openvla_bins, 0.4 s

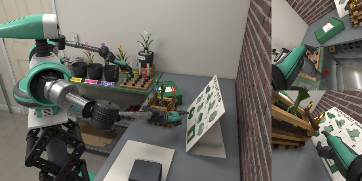R 216 199 1256, 32 74 60, 75 -58 32, 57, tips 24 77 99, 27 143 97, 4 153 102, -9 33 67, -20 34 62. L -93 -114 1654, 13 88 46, -98 18 -9, 96, tips 15 12 123, 24 -106 124, 6 -106 126, -10 -41 66, -21 -39 60. Base. Camera 1650, -4 -89 -45

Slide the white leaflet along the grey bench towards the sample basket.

142 125 133 128 128 128 151 128 128 128 128 128 128 128 128 128 128 128 128 128 128 128 128 128 128 128 128 128 254 128 128 128 128 128 128 128 128 128 128 128 128 128 128 128 128 128 128
